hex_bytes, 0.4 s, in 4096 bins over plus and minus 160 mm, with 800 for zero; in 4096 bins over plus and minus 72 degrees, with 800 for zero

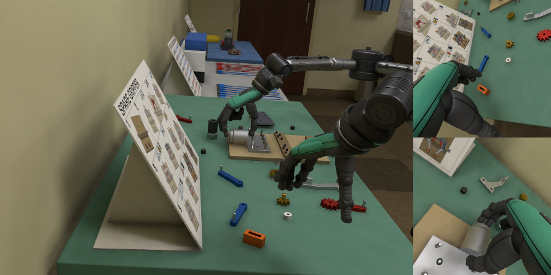R 117 398 1143, 3 100 -1, -100 3 1, 59, tips 15 10 125, 24 84 126, 6 84 125, -10 41 66, -21 39 60. L 200 314 596, 0 100 1, 49 1 -87, 96, tips 15 12 123, 21 -106 124, 4 -106 125, -13 -107 122, -28 -104 102. Base. Camera 446, 2 35 94, 100 -5 0

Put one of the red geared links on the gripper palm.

91D74164C7FF80B774631800800800800800800800800800800800800800800800800800800800800800000800800800800800800800800800800800800800800800800800800
